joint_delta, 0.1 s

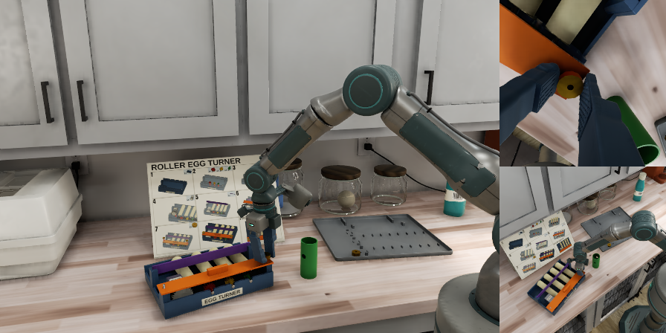R joints -25 46 90 -10 46 -166, 598 227 94, 4 -12 -99, 31 -94 13, 28. Torso joints 416. Base. Camera -284 816 648, 83 -50 -26, -52 -85 -2

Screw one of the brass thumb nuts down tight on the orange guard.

R498501498499504509487 B500500500
